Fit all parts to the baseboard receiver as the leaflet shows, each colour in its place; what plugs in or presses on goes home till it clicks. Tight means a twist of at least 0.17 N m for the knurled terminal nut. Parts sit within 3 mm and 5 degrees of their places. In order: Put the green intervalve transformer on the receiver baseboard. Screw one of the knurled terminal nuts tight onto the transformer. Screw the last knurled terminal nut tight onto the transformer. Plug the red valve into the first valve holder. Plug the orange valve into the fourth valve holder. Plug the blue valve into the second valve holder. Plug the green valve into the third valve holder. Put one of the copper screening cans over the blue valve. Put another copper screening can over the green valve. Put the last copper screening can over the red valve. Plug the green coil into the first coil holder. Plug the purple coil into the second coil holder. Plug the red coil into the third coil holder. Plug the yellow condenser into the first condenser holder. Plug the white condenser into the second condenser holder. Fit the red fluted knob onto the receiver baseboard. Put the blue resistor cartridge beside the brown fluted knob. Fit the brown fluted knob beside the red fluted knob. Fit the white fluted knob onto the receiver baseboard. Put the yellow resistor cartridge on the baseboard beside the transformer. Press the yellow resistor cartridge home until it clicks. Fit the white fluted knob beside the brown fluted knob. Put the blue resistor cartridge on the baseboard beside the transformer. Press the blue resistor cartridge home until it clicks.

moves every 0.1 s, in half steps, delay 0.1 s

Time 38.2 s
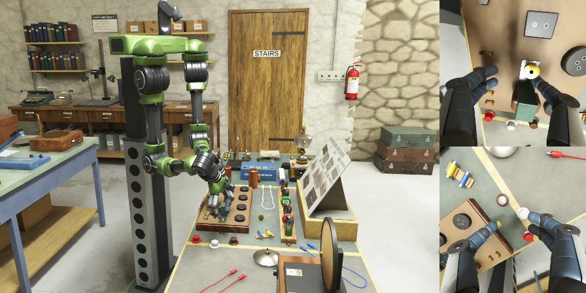C516 R500662563513598488441498419051t500465646i512533646m488533646e424625617 L496681616490599501599510488055t500540646i512467646m488467646e467623703

L473500552t500492499
L500502559t500495499
L526502551t500499500
L541502529t500501500
L545500503
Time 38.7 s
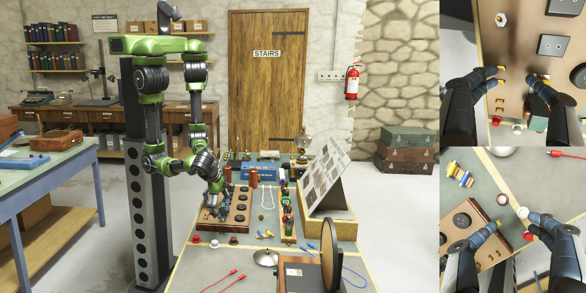C516 R500662563513598488442498419051t500465646i512533646m488533646e424625617 L492680623490599501599510487046t500530645i512467646m488467646e466624711

L538500484t500503501
L527498467t500505501
L515496465
Lt500505501
hold
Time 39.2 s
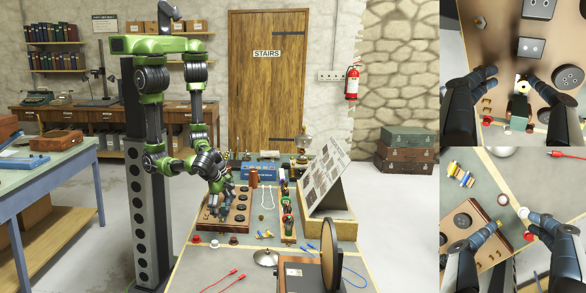C516 R500662564513598487442497419051t500465646i512533646m488533646e424625617 L500681623490599501599511488051t500535646i512467646m488467646e467624707

hold
Lt500498500
hold
L497500500t500496499
L491500489
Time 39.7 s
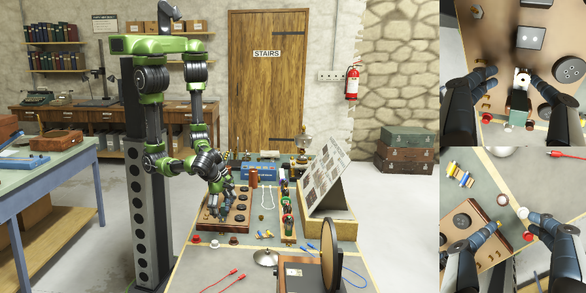C516 R500662563513598488441498419051t500465646i512533646m488533646e424625617 L500681621490599501599510488053t500538646i512467646m488467646e468624706

L483500477t500495499
L469498475t500494499
L457498480
L451500502t500492499
L449500523t500491499
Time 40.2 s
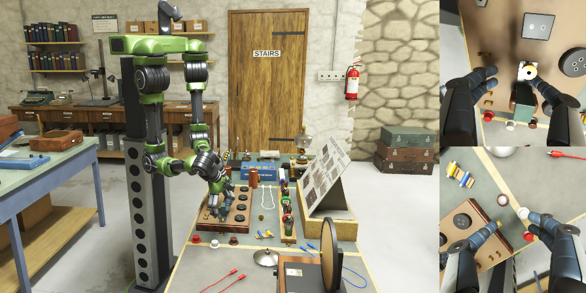C516 R500662563513598488442498419051t500465646i512533646m488533646e424625617 L497681617490599501599510487054t500538646i512467646m488467646e468623703

L466500545t500492499
L488500555t500497500
L516500549t500501500
L534500537t500504501
L548500517
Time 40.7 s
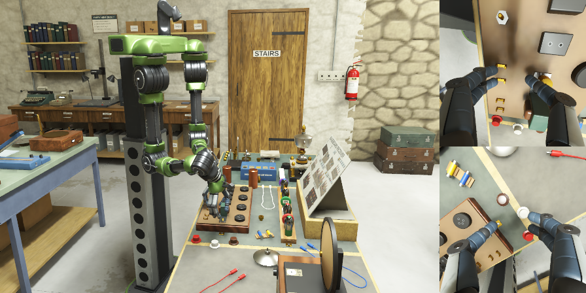C516 R500662564513598488442498419051t500465646i512533646m488533646e424625617 L491681623490599501599510487045t500530645i512467646m488467646e466624710

L549500498t500497501i500504501m500503501
L545502483500500492500t500489500i500511500m500511500
L538504473499498484500t500488500i500512500m500511500
L530504470498492482500t500488500i500512500m500512500
L522502469497484483500t500496500i500512500m500512500
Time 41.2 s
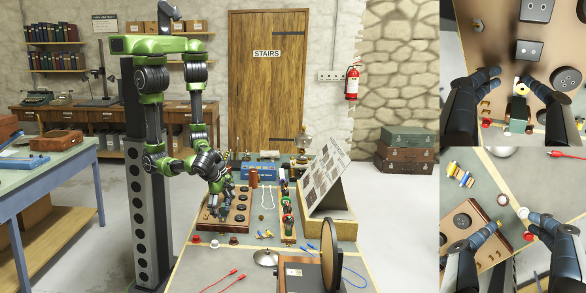C516 R500662564513598488442498419051t500465646i512533646m488533646e424625617 L501682625492600502599508488030t500522645i512475647m488475647e467624709

L514500472497474489500t500496500i500505500m500510500
L506502483499468493500t500500499i500505500m500505500
L500500494500466497500t500492497i500505498m500506497
L497498500499466499500t500478490i500516493m500517492
L499498501499474499500t500466481i500525487m500526487
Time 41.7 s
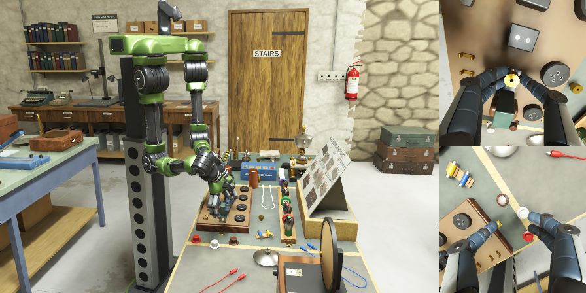C516 R500662563513598488441498419051t500465646i512533646m488533646e424625617 L505682620500600500600500505018t500518645i512485647m488483647e468623703

L499498501499480499500t500464477i500527485m500529485
Lt500465478i500526486
L497496500500494500500t500466479
hold
L497496500500504500500
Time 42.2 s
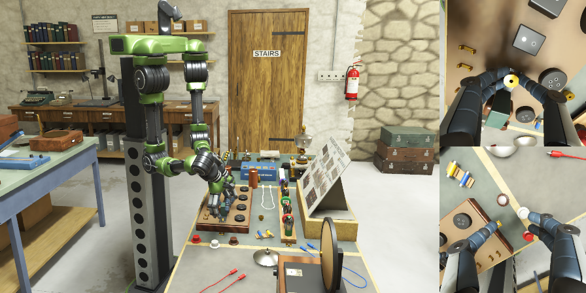C516 R500662563513598488442498419051t500465646i512533646m488533646e424625617 L505682620500600500598500519013t500515644i512487645m488484646e468623701

L497496500500526500500
L497498500500552500500
L497498500500578500500
L496496499499596499500
L496496499499606499500
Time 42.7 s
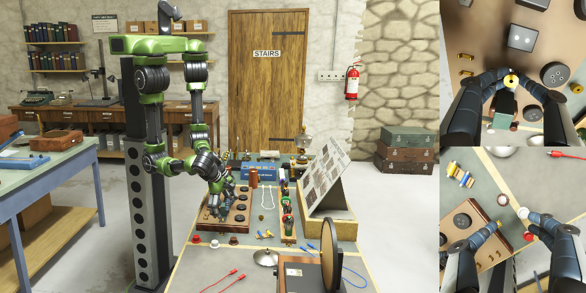C516 R500662563513598488442498419051t500465646i512533646m488533646e424625617 L505683620500600500600500496013t500516644i512487645m488484646e468623705

L494496500499610499500
L494496500499610499500
L494496500499604499500
L494496500497576500500
hold
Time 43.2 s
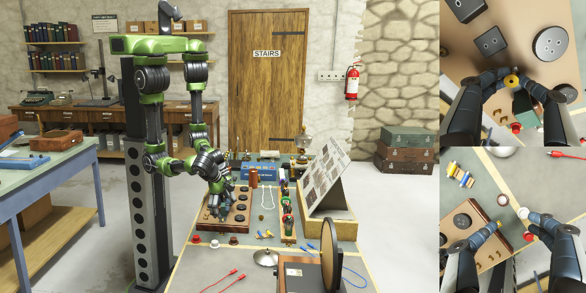C516 R500662563513598488442498419051t500465646i512533646m488533646e424625617 L505682620500600501576501435013t500516644i512487645m488484646e466624714

hold
L496496504499508499500
hold
hold
hold
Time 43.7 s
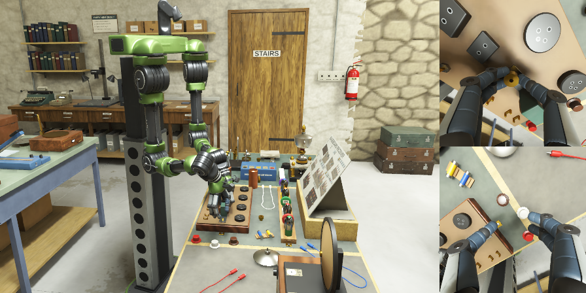C516 R500662563513598488441498419051t500465646i512533646m488533646e424625617 L505682619500600500558500418013t500516644i512486645m488485646e465625715

Lt500482492i500514495m500515494
L496496504500500500500t500499500i500501500m500501500
L496496504500498500500t500501500i500499500m500499500
L497498503500488500500t500502500i500498500m500497500
L497500503500460500500t500502499i500496499m500496499
L497500503500428500500t500502499
L497500503500396500500i500497500m500497500
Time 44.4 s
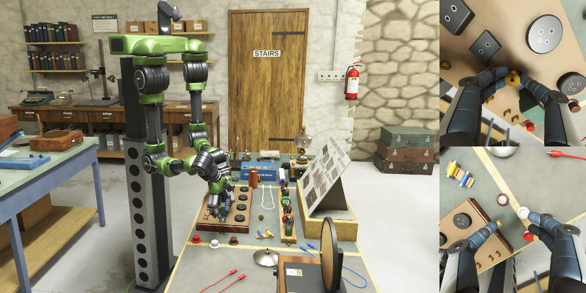C516 R500662564513598488442498419051t500465646i512533646m488533646e424625617 L505682620500600500563500423020t500520645i512483646m488482646e466625715

L500500503500376500500t500502501i500502501m500503501
L501498501500370497500t500502501i500502501m500503501
L501498501500376497500t500502501i500503501
L500496500500408497500i500504500m500505500
L500494500499442499500i500504500m500505500
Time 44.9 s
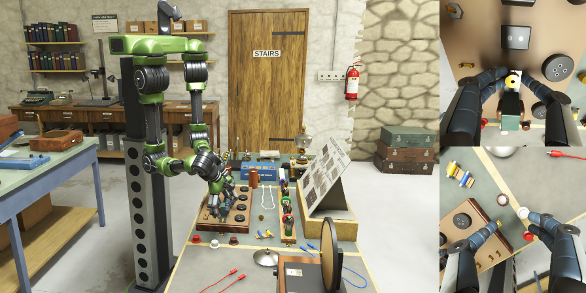C516 R500662563513598488442498419051t500465646i512533646m488533646e424625617 L505683620500600500600500493023t500523645i512483646m488483647e467624706

L499496501500472500500t500495499i500502499m500504499
L500498503500492500500t500483494i500510496m500512495
L501500501500522500500t500471486i500520490m500522489
L501500501500552500500t500467480i500527486m500529484
L500498500500578500500t500469482
